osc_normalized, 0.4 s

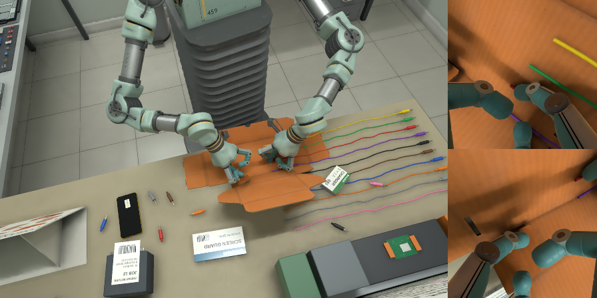R 543 -142 31, 45 35 -83, 65 51 57, 10, tips 0 0 146, 17 10 109, -17 9 108. L 528 -25 14, -9 -45 -89, -76 61 -23, 11, tips 0 -2 144, 17 -9 108, -17 -10 108. Base. Camera 926 -297 944, -47 13 -87, 38 92 -7

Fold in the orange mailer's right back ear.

[-0.159, -0.230, 0.088, 0.169, -0.177, 0.267, 0.85, 0.000, 0.000, 0.006, 0.000, 0.000, 0.000, 0.000, 0.000, 0.000, 0.001, 0.002, 0.000, 0.000, 0.000, 0.000, 0.57, 0.000, 0.000, 0.000, 0.000, 0.000, 0.000, 0.000, 0.000, 0.000, 0.000, 0.000, 0.000]
